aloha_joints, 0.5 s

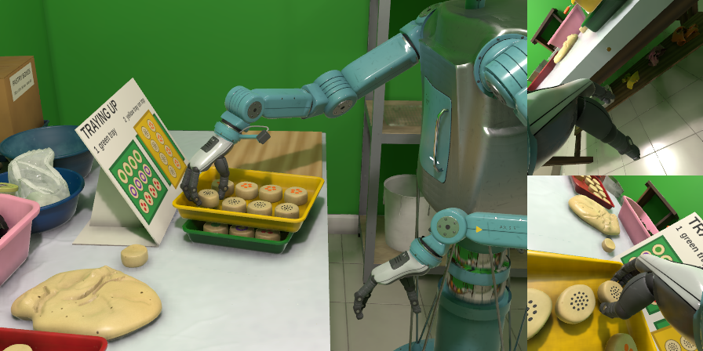R joints 64 -2 -48 58 27 -65 16, 641 20 856, 0 0 -100, 90 44 0, 40, tips 15 18 124, 21 73 125, 4 73 125. L joints -31 28 -14 129 -9 -52 36, 275 240 695, 0 0 -100, -100 0 0, 96, tips 15 12 123, 21 -106 124, 4 -106 125. Torso joints 277. Base. Camera 560 1309 1449, -3 -92 -39, -100 4 -1
[-0.533, 0.489, -0.240, 2.254, -0.156, -0.904, 0.624, 1.00, 0.015, 0.012, 0.123, 0.021, -0.106, 0.124, 0.004, -0.106, 0.125, 1.120, -0.036, -0.830, 1.014, 0.480, -1.136, 0.279, 0.42, 0.015, 0.018, 0.124, 0.021, 0.073, 0.125, 0.004, 0.073, 0.125, 0.277, 0.000, 0.000, 0.000]

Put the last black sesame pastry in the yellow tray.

[-0.533, 0.489, -0.240, 2.254, -0.156, -0.904, 0.624, 1.00, 0.015, 0.012, 0.123, 0.021, -0.106, 0.124, 0.004, -0.106, 0.125, 1.105, -0.041, -0.834, 0.989, 0.470, -1.101, 0.275, 0.27, 0.015, 0.022, 0.124, 0.021, 0.071, 0.125, 0.004, 0.071, 0.125, 0.278, 0.000, 0.000, 0.000]
